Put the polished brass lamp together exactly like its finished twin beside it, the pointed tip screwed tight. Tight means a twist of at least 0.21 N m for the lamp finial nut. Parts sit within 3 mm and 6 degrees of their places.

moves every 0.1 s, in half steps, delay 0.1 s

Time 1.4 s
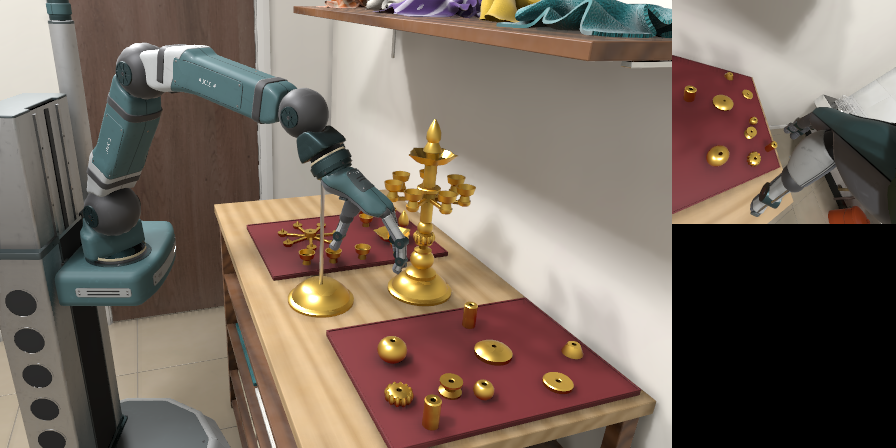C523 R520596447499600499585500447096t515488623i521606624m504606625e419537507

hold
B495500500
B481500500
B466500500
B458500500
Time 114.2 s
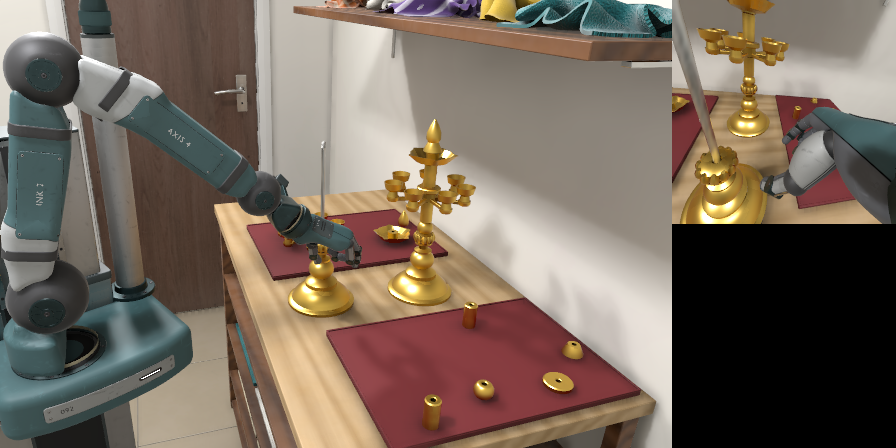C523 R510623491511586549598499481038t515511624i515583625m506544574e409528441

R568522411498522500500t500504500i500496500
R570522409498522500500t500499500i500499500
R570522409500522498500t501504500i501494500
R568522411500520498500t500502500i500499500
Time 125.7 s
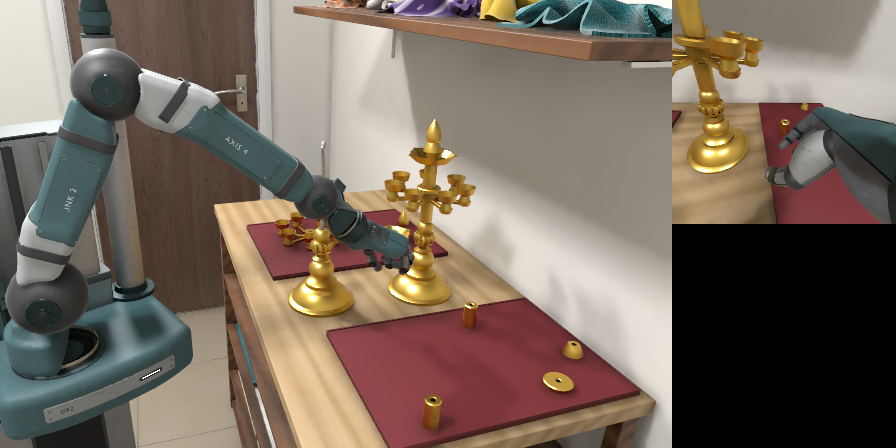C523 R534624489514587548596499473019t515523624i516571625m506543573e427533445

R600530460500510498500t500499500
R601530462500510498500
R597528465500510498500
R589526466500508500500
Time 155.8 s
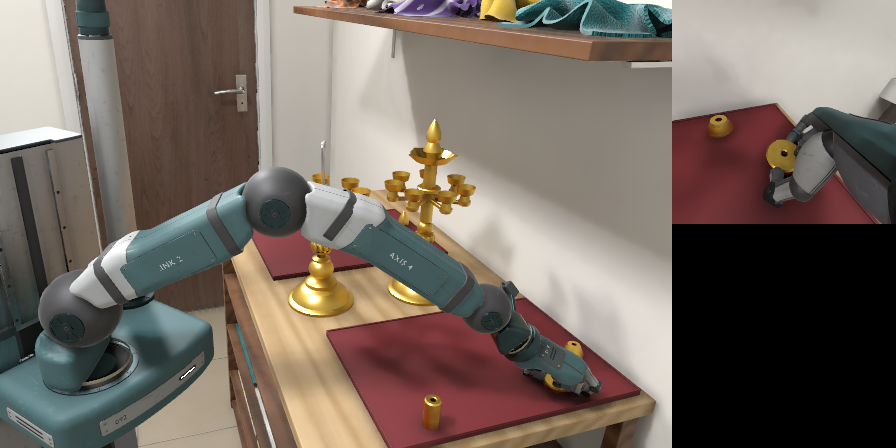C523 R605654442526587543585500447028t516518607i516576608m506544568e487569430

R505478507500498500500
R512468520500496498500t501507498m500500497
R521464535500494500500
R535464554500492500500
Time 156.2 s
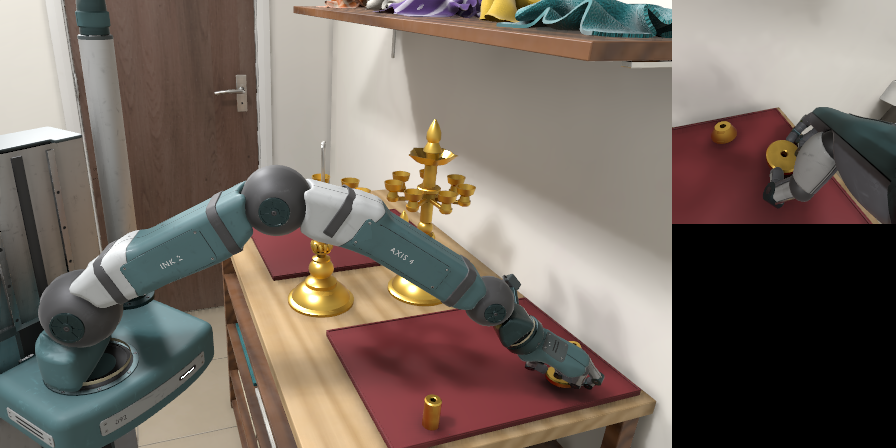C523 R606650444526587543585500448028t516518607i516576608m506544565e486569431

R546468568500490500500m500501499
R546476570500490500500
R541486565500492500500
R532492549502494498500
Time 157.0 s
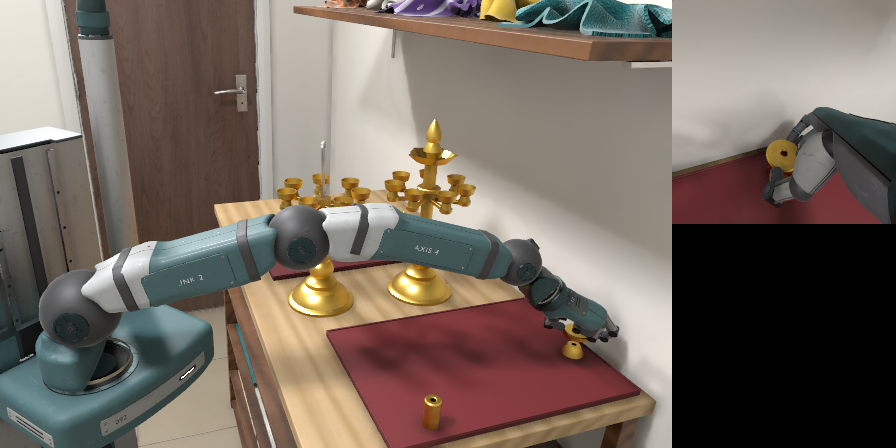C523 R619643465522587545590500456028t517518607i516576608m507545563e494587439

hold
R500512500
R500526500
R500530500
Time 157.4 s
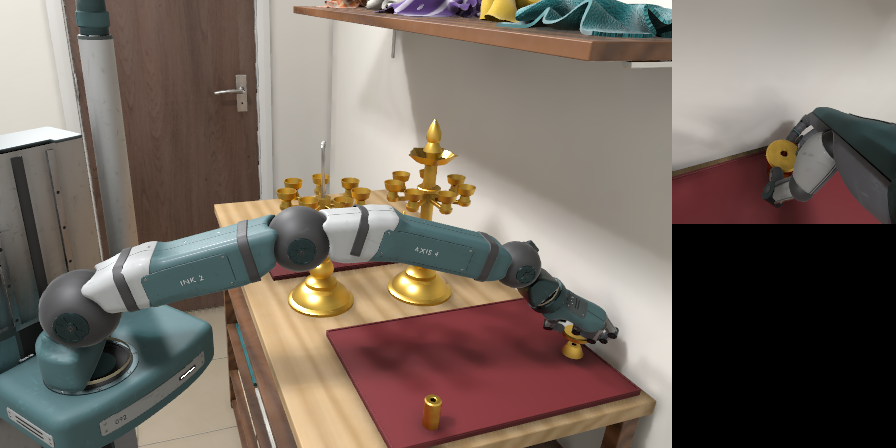C523 R619645465522587545590500456028t517518607i516576608m507545563e494587439

R498522500t500505499i501495499
R498512500t500502500i500498500
Rt500499500i500501500
Rt499497501i499503501
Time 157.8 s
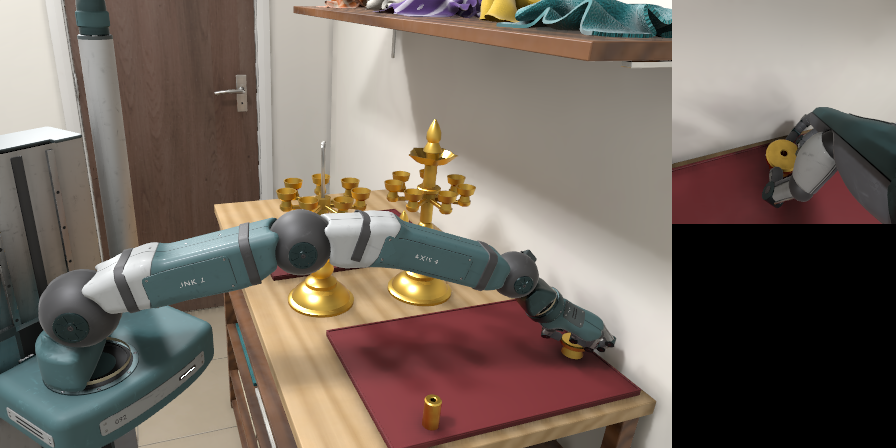C523 R619649465522586545590500456029t517517607i516577608m507545563e494588439

Rt499497502i499503502
hold
R500496498m500499502
R500482498m500499506
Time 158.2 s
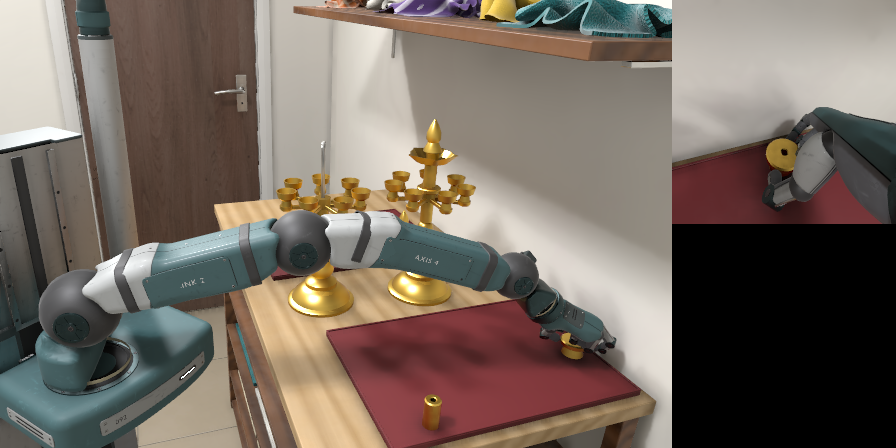C523 R619649465522586545590500456034t516514609i515580610m507545563e495589439

R499470496
R496470493498500498500m500500506
R494478491m500500506
hold
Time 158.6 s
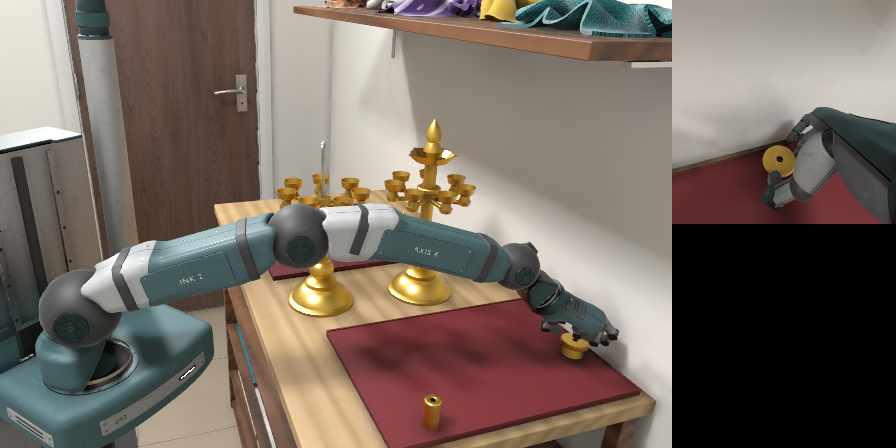C523 R619645464522587545590499457033t516514609i515580610m507544569e494586439

R500496498
R500500498500500500500
hold
hold
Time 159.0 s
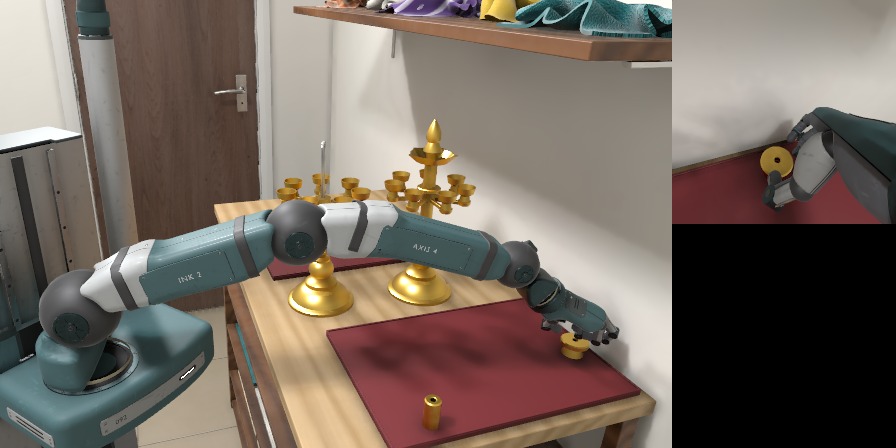C523 R619643463522587545590499457033t516514609i515580610m507544574e493584438

hold
Rt500498503i499502504
Rt501492511i499511512
Rt501483514i499519513
Rt497478509i501517508
Rt500484503i502512501
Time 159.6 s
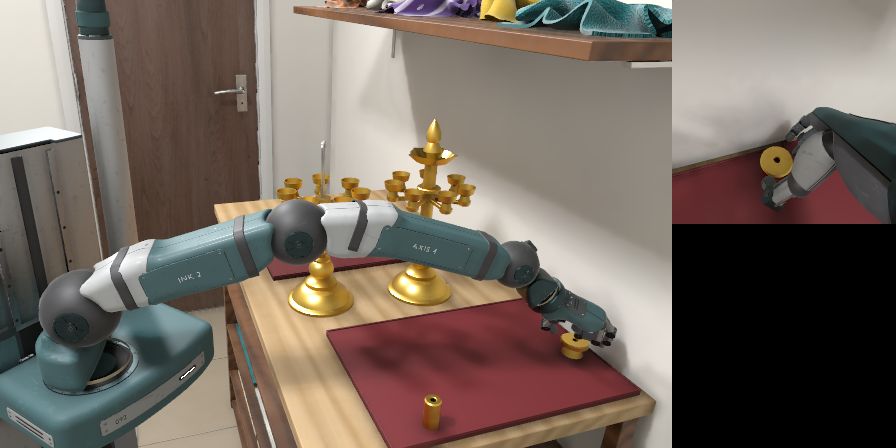C523 R619643463522587545590499457049t517505620i514593622m507544574e493584438

Rt500491500i501506500
Rt500496500
hold
hold
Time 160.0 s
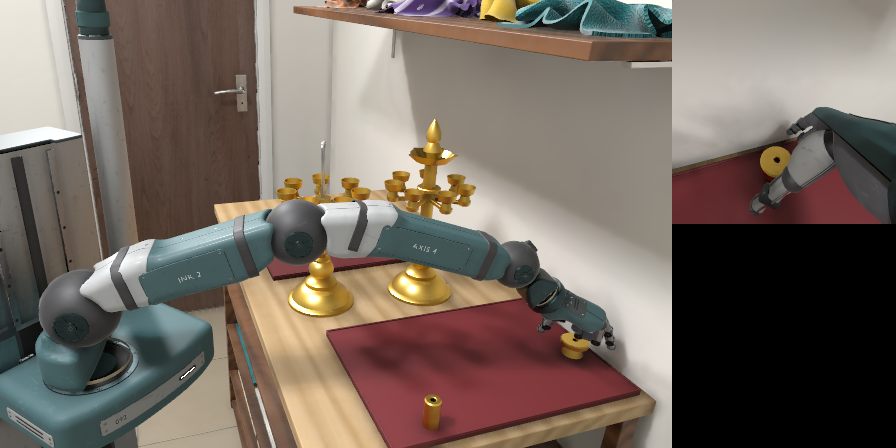C523 R619643463522587545590499457072t516488623i515606623m507544574e493584438

hold
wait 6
Rt500517502i500483502
hold
Rt500515501i500486501
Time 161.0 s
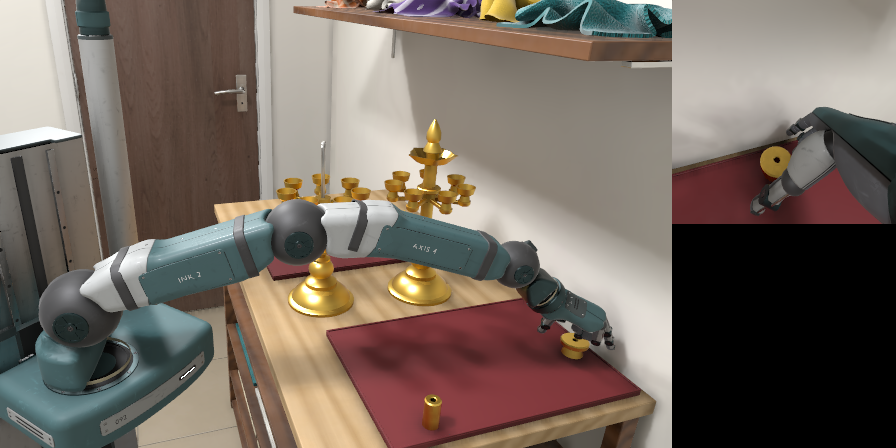C523 R619643463522587545590499457071t515488623i515605624m507544574e493584438

R500500500i500499500
Rt500504500i500495500
R500502502t500504500i500497500
R500502500500500498500i500497500
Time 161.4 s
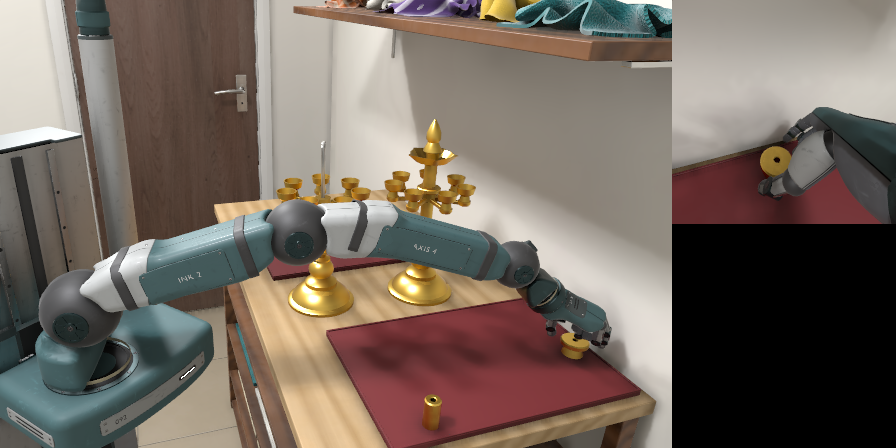C523 R619643463522587545590499457045t515506625i515589626m507544574e493584438

R500504500t500504500i500497500
R500504500t501510499i501490499m500500498
R500508500t500501500i500498500m500500501
R500508500t500497500i500502500
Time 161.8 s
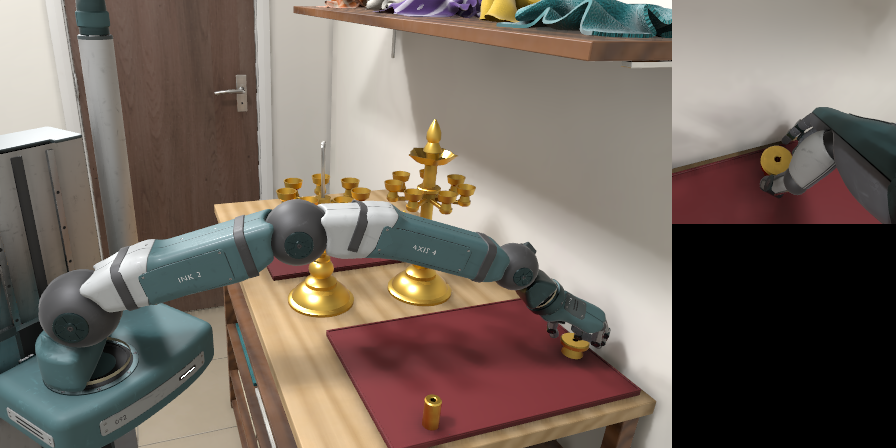C523 R619644464523586545590498457036t515512625i515582625m507544573e493584438

R500508500
R500506500i500502500
hold
hold
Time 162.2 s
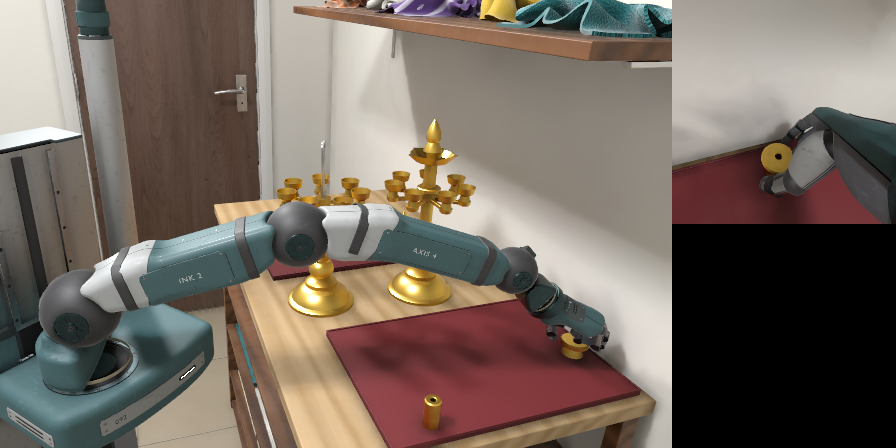C523 R619646464523586545590498457039t515510625i515584626m507544575e493585438

Rt500512500i500488500
hold
Rt500511500i500488500
Rt500501499i500496499
Rt500508498i501489498m500500497
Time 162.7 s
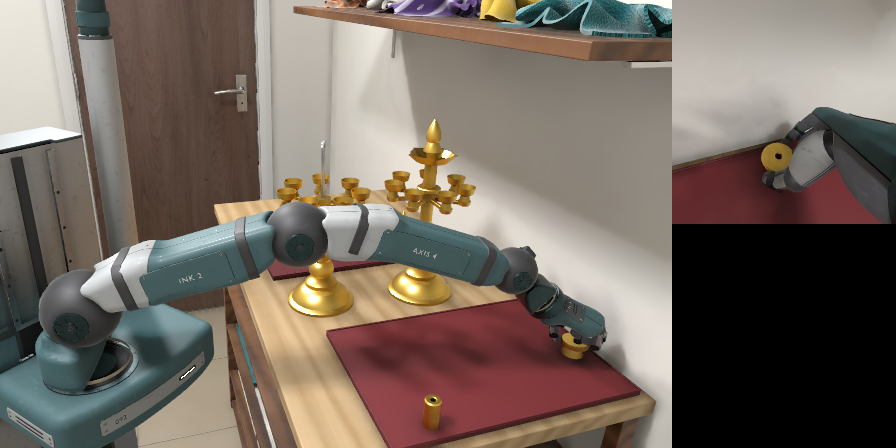C523 R619646464523586545590498457029t515516625i515576626m507544575e493585438

Rt501516497i502483496
Rt501519496i502483496m500500497
Rt501520496i502481496m500500497
Rm500500497
Rm500500497
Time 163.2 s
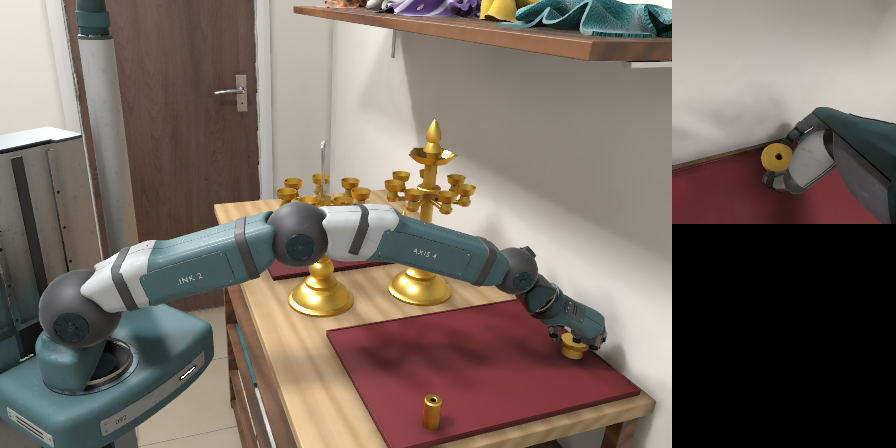C523 R619646464523587545590498457028t515517624i515574625m507544571e493585438

Rm500500497
R498490498
R494476499m500500497
R481458496
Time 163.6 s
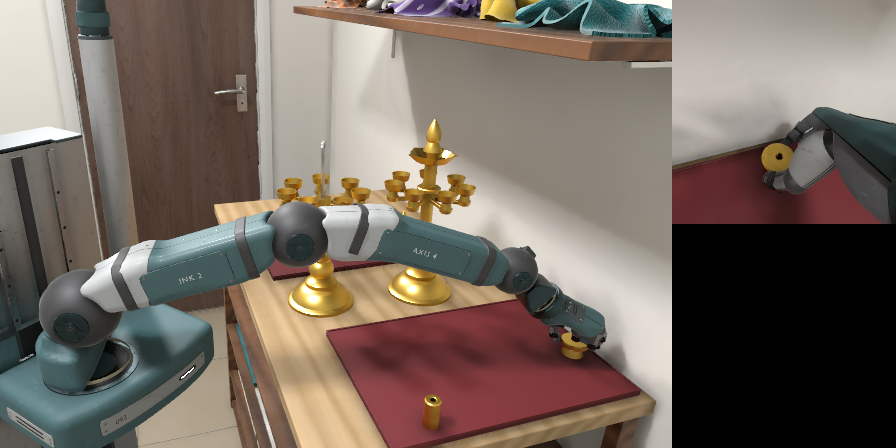C523 R619646464523587545590498457028t515517624i515574625m507544567e493585438

R462440493m500500497
R441426489
R426422488
R418424486m500501499
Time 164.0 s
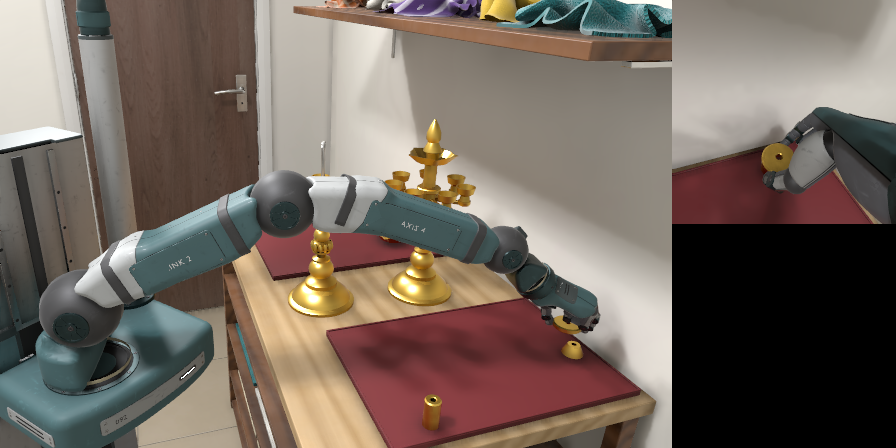C523 R611634462523586545590498457028t515517624i515574625m507544564e486570437

R415426484
R413424484
R414426486
R414426486500500502500
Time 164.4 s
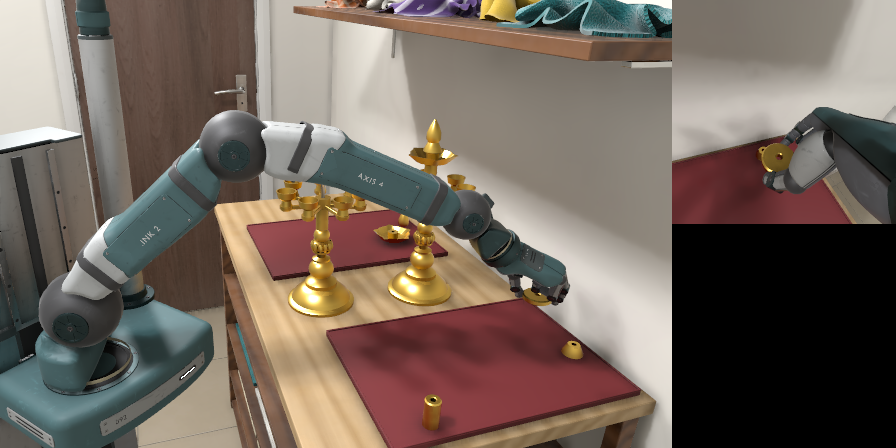C523 R594618459524586544590497456028t515517624i515574625m507545563e470549435

R413426484
R413426484500500502500
R414428486
R414428486500500502500
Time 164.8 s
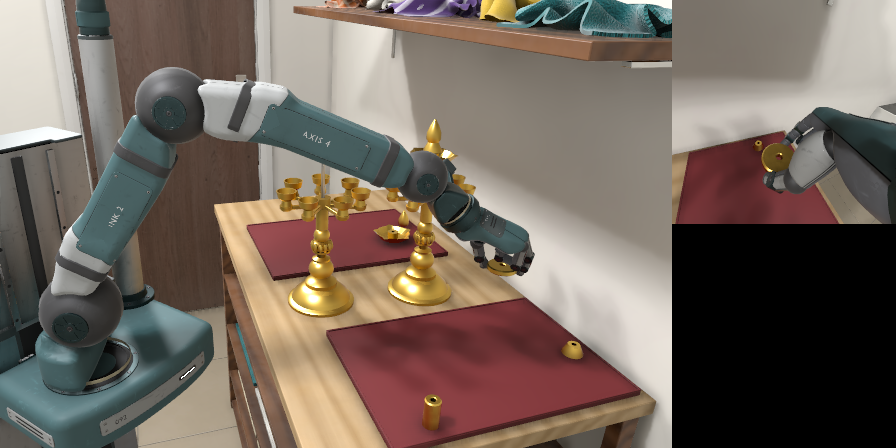C523 R575603456524586544590498456028t515517624i515574625m507545563e451536432

R414428486
R414426486500500502500
R414426486
R416428486500500502500
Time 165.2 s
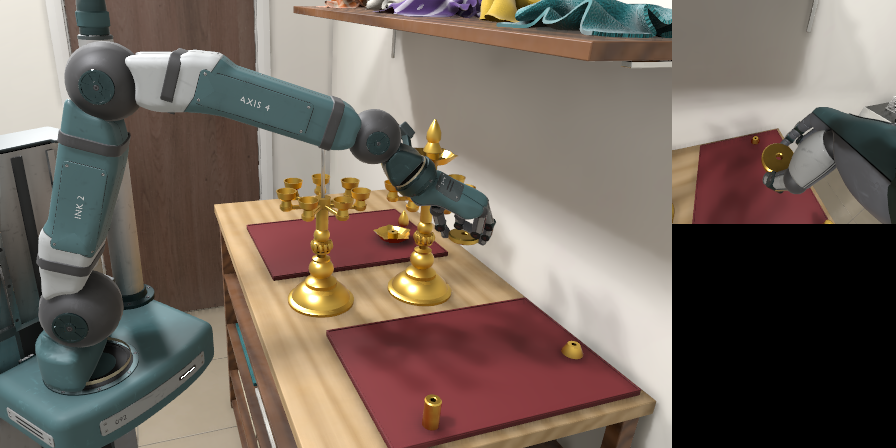C523 R557588453524586544589498455028t515517624i515574625m507545563e430529430

R420432487
R433442489500500502500
R451458491
R473474495
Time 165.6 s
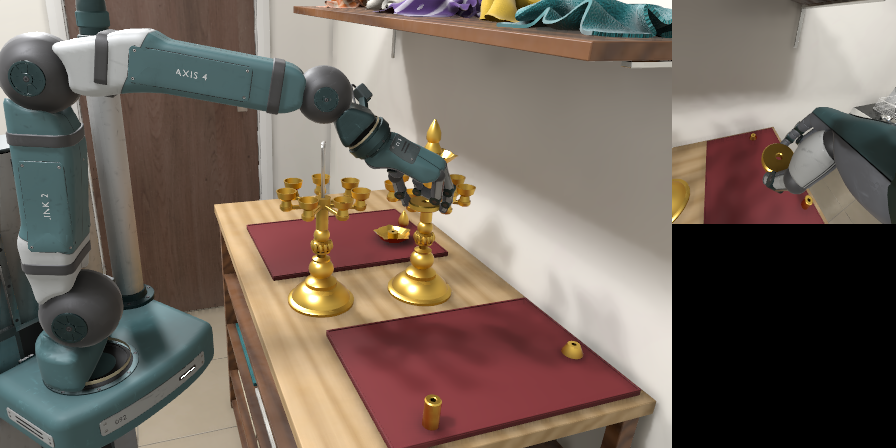C523 R540574450525586544589498454028t515517624i515574625m507545563e412527428

hold
R498496500
R500500500500500500500
R500498500
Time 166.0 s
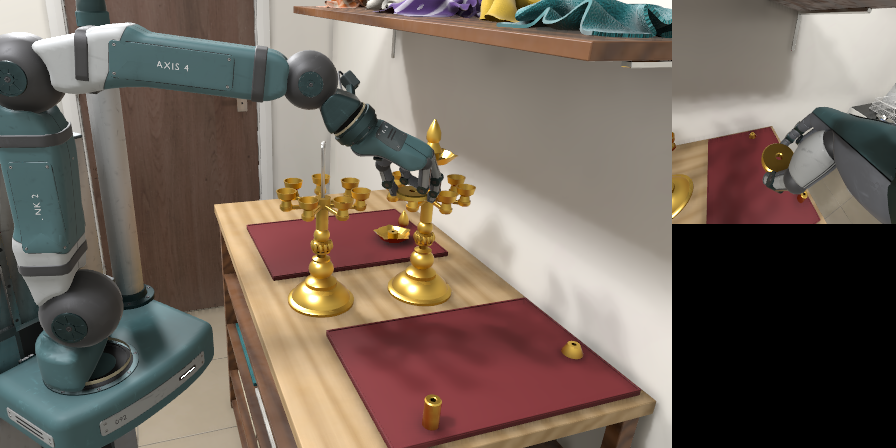C523 R537571449524587544589498454028t515517624i515574625m507545563e409527427

B499500498
B496500490
B492500479
B487500466
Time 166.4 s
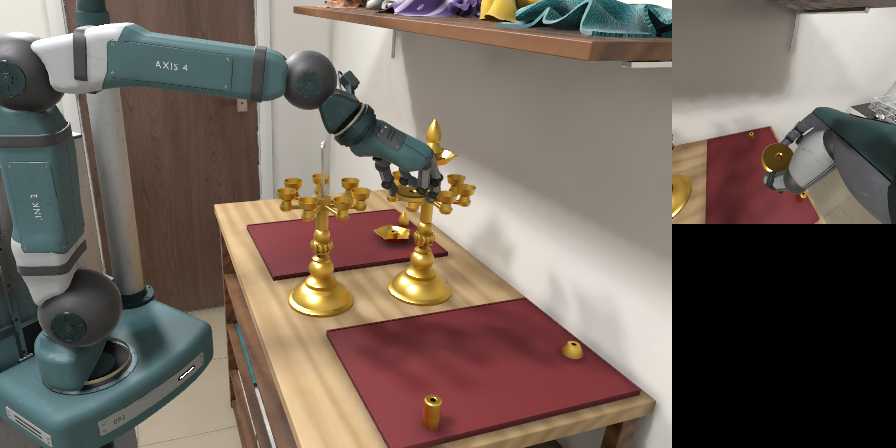C523 R536571448525587543588498453028t515517624i515574625m507545563e408527428

B483501455
R500500498 B479501445
B475502437
B472502429
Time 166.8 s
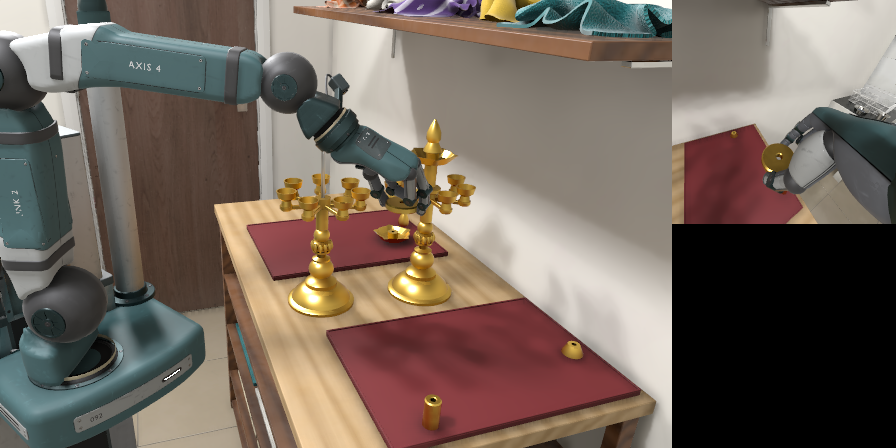C523 R530571434530587540581498442028t515517624i515574625m507545563e402527430

R498498498 B470502423
B469503419
B467503415
B467503415
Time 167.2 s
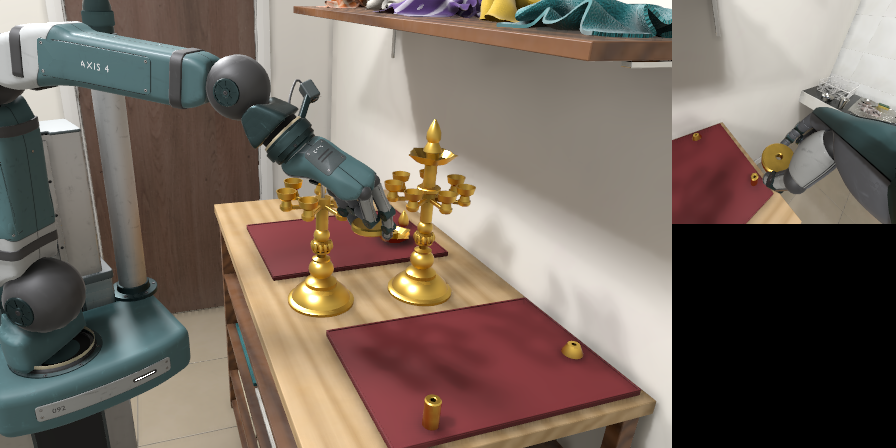C523 R518571416537587533569498428028t515517624i515574625m507545563e391527438

B467503417
B468503418
B469503422
B470503428
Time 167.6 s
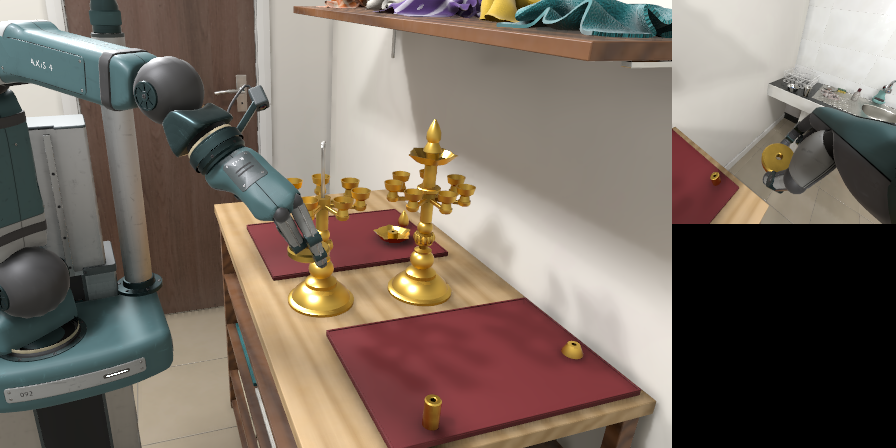C523 R496571395545587522547498412028t515517624i515574625m507545563e380527449

B473503436
B477502444
R500500500 B481502454
B484502463
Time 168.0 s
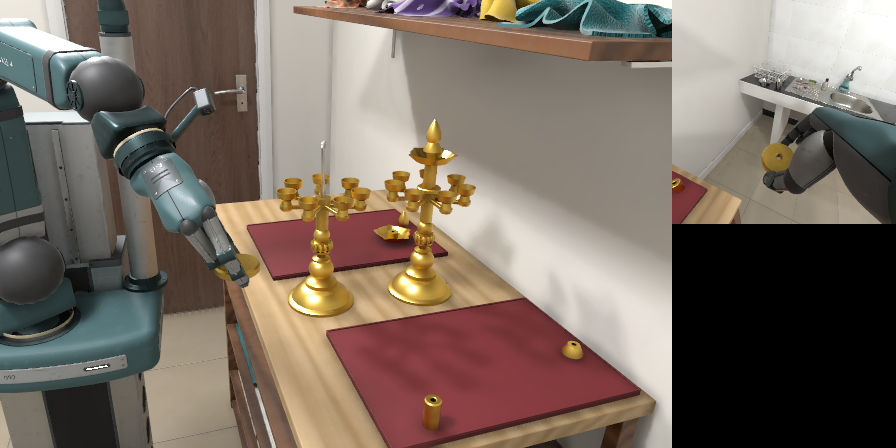C523 R478571384548587513530498404028t515517624i515574625m507545563e374527459

B488501472
R500498500 B493501484
R502500500 B497501495
B497501506
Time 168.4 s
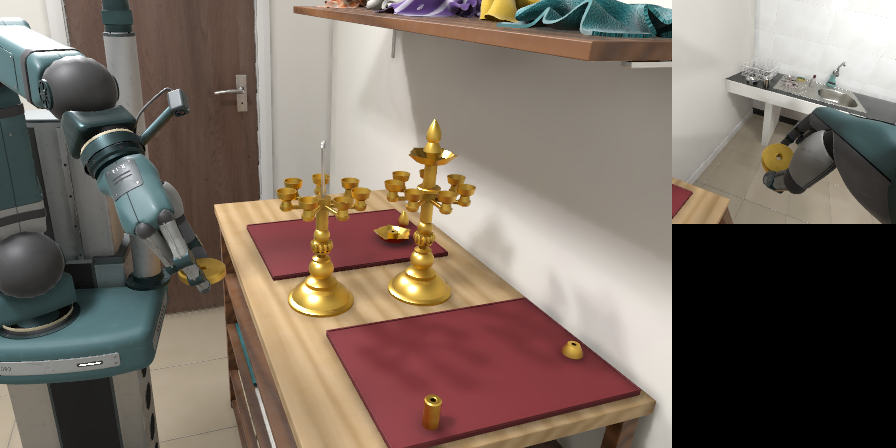C523 R471571381549587510523498403028t515517624i515574625m507545563e372527465

B493501518
B488501532
R501498504 B483500545
B480500557
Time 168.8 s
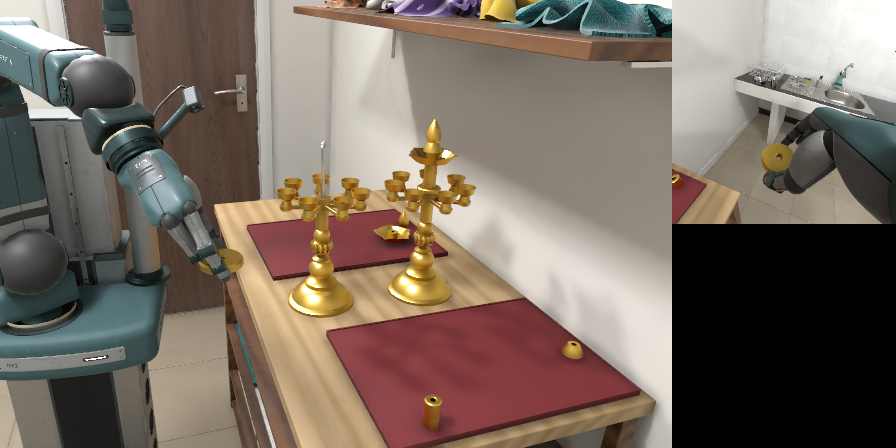C523 R476571391548587513529498404028t515517624i515575625m507545563e372527467

R500498502 B476500566
B473499574
R500498502 B471499582
B471498585
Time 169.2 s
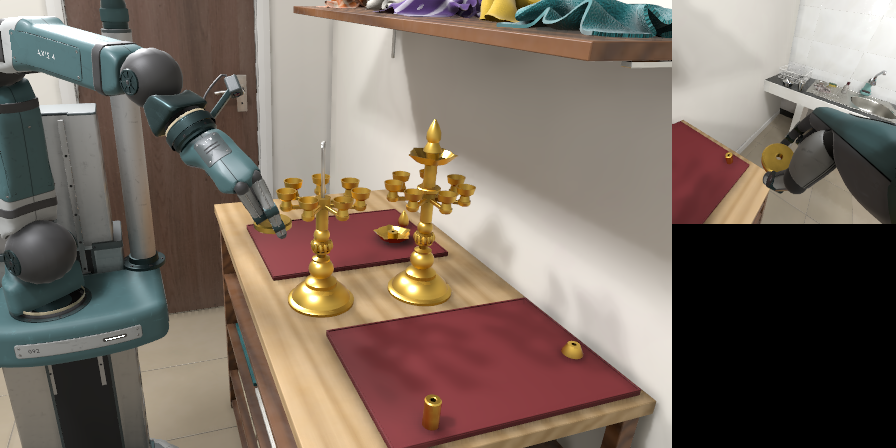C523 R486571417546586521543499410028t515517624i515575625m507545563e371527477

R500500500500500500500 B470498586
B470498585
B471498581
B474498576
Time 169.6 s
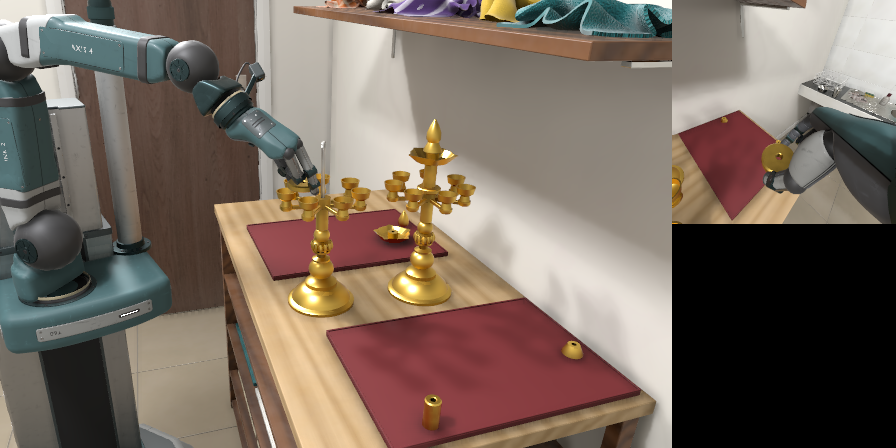C523 R494571457540587530563499422028t515517624i515574625m507545563e368527488

B477498567
B480498556
R498498498 B483499543
B488499530
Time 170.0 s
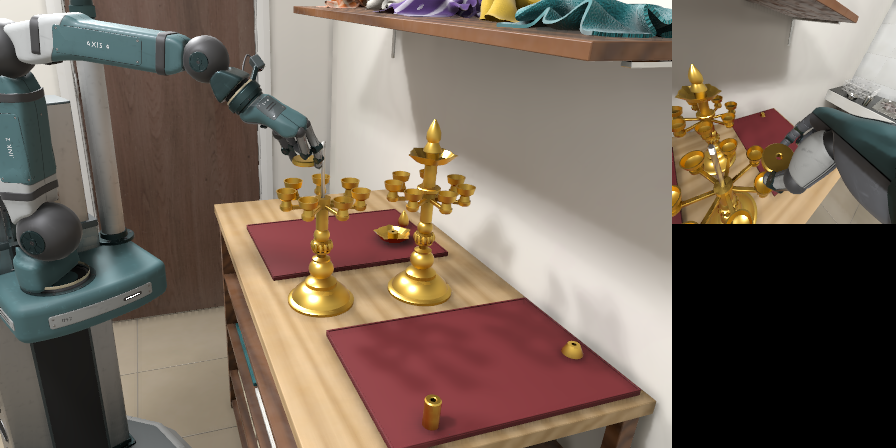C523 R493571493533587538578498437028t515517624i515574625m507545563e364527497

R499500496 B494499517
hold
hold
hold
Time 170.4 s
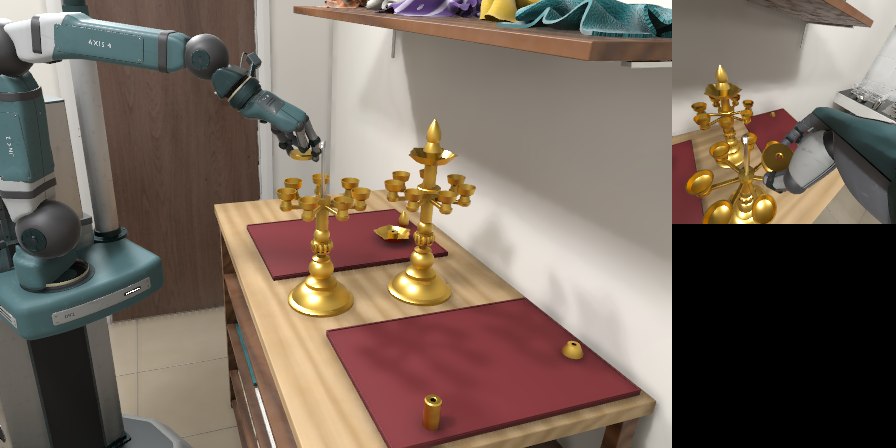C523 R491571500531587539580498440028t515517624i515574625m507545563e362527499

R500498500
hold
hold
hold
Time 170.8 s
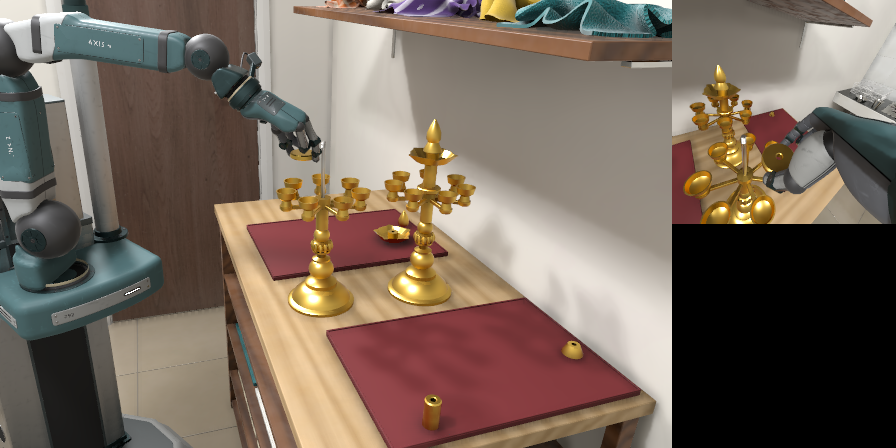C523 R491571500531587539580498440028t515517624i515574625m507545563e362527499

R513490502 B500500500
R529480504500498500500
R546468507
R555462510500498500500
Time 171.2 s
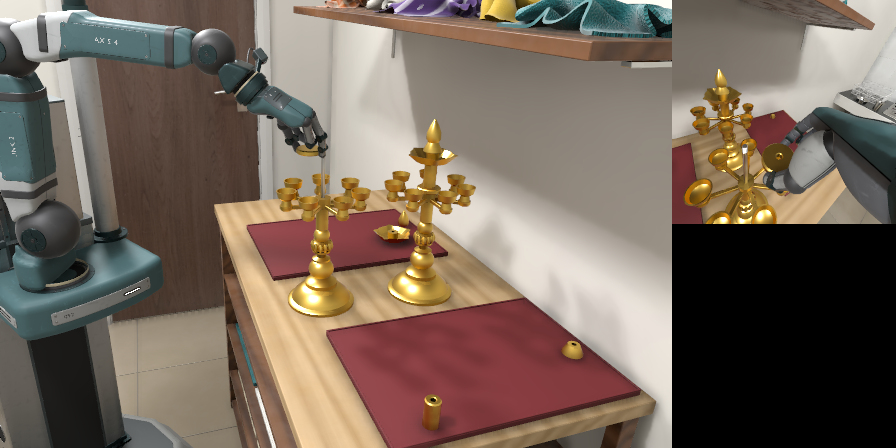C523 R496568500531587539581498441028t515517624i515574625m507545563e365527499

R549466509500498500500
R534478506
R517488503
R506494501
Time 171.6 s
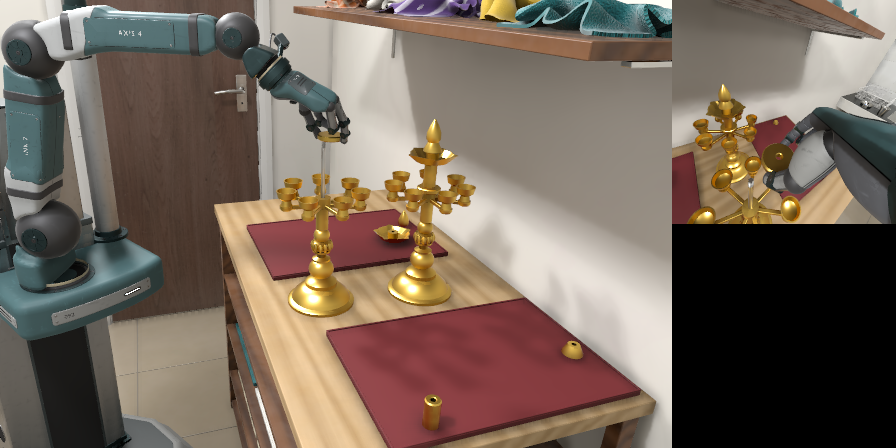C523 R505562502530587540581499442028t515517624i515575625m507545563e375528499

hold
hold
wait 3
R491500516500496500500
R484502532500494500500
